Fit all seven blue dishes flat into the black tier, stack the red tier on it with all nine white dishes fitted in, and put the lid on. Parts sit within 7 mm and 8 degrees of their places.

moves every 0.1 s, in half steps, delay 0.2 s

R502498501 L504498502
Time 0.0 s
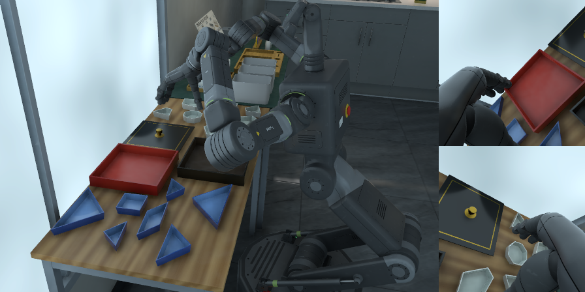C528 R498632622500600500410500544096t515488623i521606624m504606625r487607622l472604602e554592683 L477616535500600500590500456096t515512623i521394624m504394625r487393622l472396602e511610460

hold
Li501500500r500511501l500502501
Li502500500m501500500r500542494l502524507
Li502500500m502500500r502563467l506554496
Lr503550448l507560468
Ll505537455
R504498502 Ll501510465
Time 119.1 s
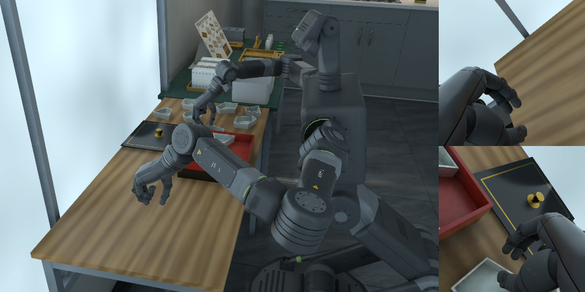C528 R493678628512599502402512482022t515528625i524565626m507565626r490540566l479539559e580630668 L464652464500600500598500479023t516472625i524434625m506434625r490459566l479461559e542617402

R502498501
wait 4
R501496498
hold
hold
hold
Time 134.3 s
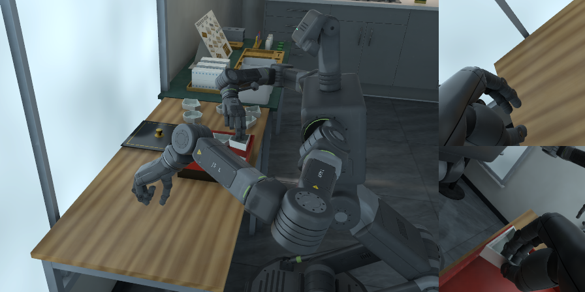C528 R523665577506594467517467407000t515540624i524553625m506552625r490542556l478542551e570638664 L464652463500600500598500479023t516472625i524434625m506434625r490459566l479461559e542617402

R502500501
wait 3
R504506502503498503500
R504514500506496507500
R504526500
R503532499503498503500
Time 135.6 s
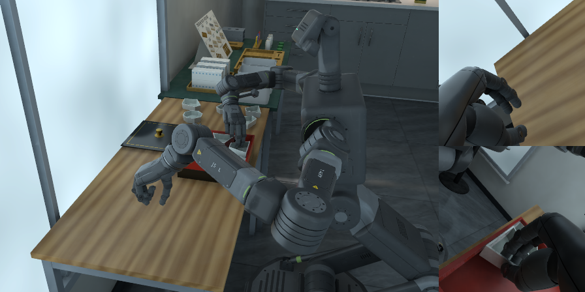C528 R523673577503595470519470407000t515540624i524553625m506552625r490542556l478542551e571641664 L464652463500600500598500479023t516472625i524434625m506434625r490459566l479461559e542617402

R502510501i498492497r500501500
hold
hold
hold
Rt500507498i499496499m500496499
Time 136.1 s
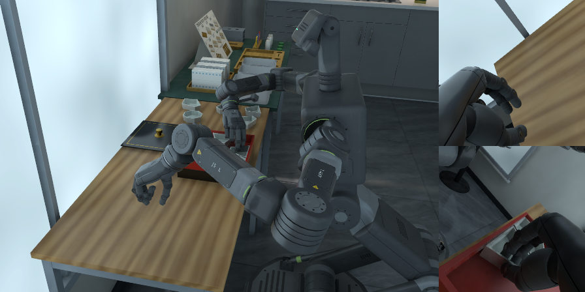C528 R523677577503595470519470407000t515540624i524553625m506552625r490543556l478542551e571642664 L464652463500600500598500479023t516472625i524434625m506434625r490459566l479461559e542617402

R502498501t500501500i500501500m500499500
Rt500499500m500501500
R502496501t500499500i500502500m500502500
Rt500498500i500502500m500502500
R502492501t500497500i500503500m500503500
R502476501t500491500i500508500m500509499r500498503l500499503
R501458503t500492500i500509500m500510499r500499503
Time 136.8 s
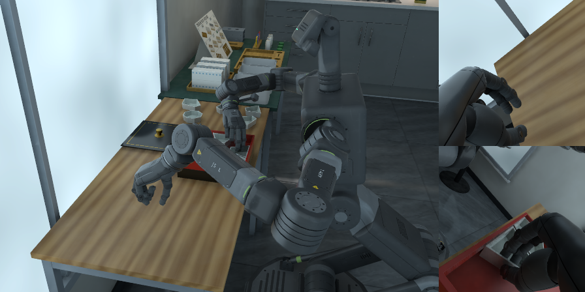C528 R523676577503595470519470407003t515537624i524555625m506555626r490543556l478542551e571642664 L464652463500600500598500479023t516472625i524434625m506434625r490459566l479461559e542617402

R504444511r500498506l501498506
R507444523503502499500i499503500l500499504e512466512
R513458554506508501500l500500503e544462520
R519472583511514500500m501500500r500500502l500500502e571460523
R525484606513518501500r500500502e595462523
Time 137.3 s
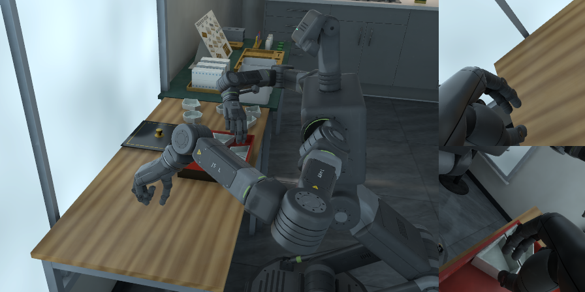C528 R524667579503595470519470406021t515529624i524565625m506565625r490541562l478540556e572638665 L464652463500600500598500479023t516472625i524434625m506434625r490459566l479461559e542617402

R526488613513518499500r500500502e597458519
R525490614515518500500r500500502l501500501
R525492614515518500500
R523498614515518500500
R523508614514518498500
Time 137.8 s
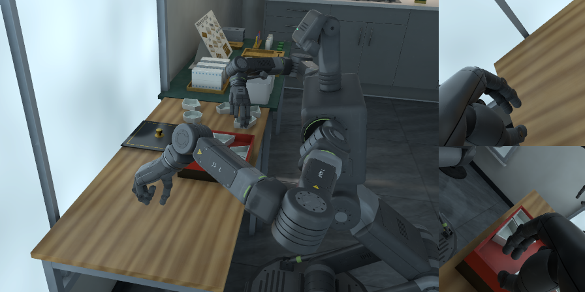C528 R529663602500598480506480402022t515528624i523565625m507565625r490541565l478539558e592629669 L464652464500600500598500479023t516472625i524434625m506434625r490459566l479461559e542617402

R524516612514518498500
R522520611514518498500
R522524611514518498500
R522526611514518498500
R522528611514518498500
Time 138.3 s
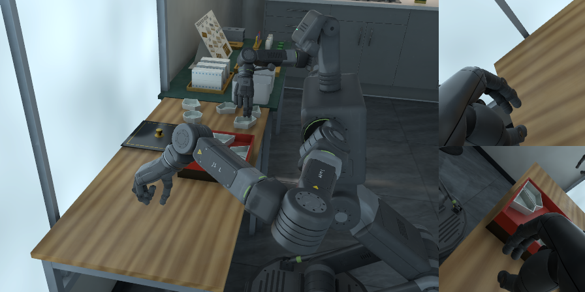C528 R534665629498600491491491401022t515528624i523565625m507565625r490541566l479540559e609621669 L464652464500600500598500479023t516472625i524434625m506434625r490459566l479461559e542617402

R521530608515518496500
R521532608515518496500
R521532608513516495500
R521532604513516495500
R519532599513516495500
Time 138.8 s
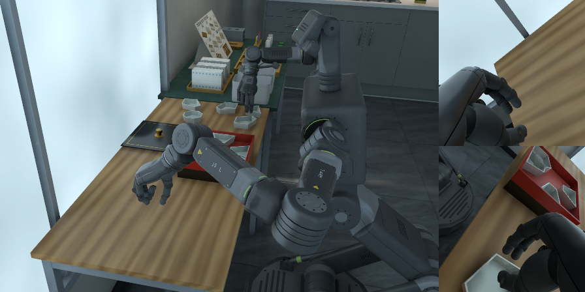C528 R539672656500600502477502403022t515528624i523565625m507565625r490541566l479540559e616617667 L464652464500600500598500479023t516472625i524434625m506434625r490459566l479461559e542617402

R517528580511514496500
R511520562508510497500
R507510534
R501502512504502500500
hold
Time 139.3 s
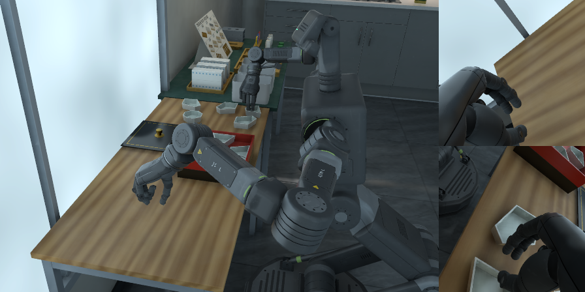C528 R544680677504599510466511407022t515528624i523565625m507565625r490541566l479540559e615618667 L464652464500600500598500479023t516472625i524434625m506434625r490459566l479461559e542617402

hold
hold
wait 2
R499498497
hold
hold
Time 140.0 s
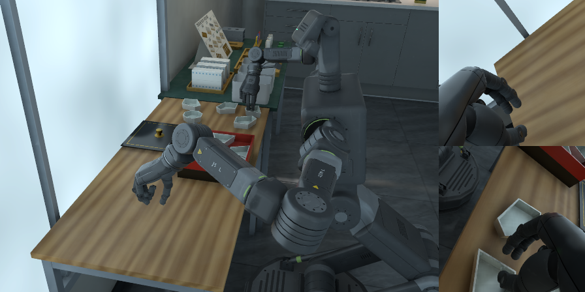C528 R544680679504599512465512407022t515528624i523565625m507565625r490541566l479540559e615618667 L464652464500600500598500479023t516472625i524434625m506434625r490459566l479461559e542617402

hold
R500512500t500505500i500495500m500495500
R499524497
R499532497t500505500i500495500m500495500
R501530498t500504500i500495500m500495500
R500524500t500504500i500495500m500495500
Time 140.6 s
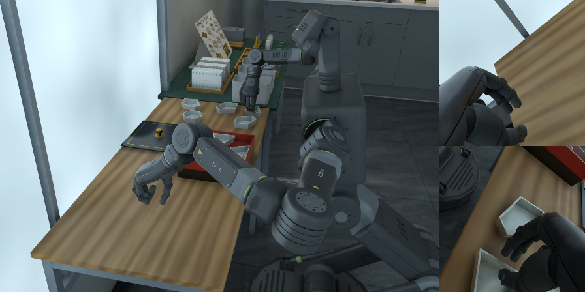C528 R544683679504599512465512407013t515533624i523561625m507561625r490541566l479540559e615618667 L464652464500600500598500479023t516472625i524434625m506434625r490459566l479461559e542617402

R502516501t500504500i500495500m500495500
R500506500t500504500i500495500m500495500
Rt500504500i500495500m500495500
hold
Rt501505498i499498499m499498499
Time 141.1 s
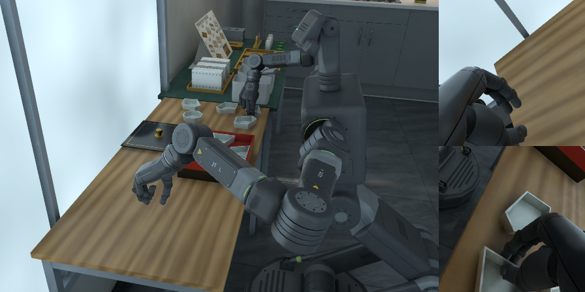C528 R544688679504599512465512407001t515538625i524554626m507554625r490541566l479540559e614619667 L464652464500600500598500479023t516472625i524434625m506434625r490459566l479461559e542617402

R500500500t501511495i499496497m499497497r500500497l500500498
Rt502515494i498494497m499495496
Rr500500497l501500497
R499486497r500500497
R500466496t501513496l501501498
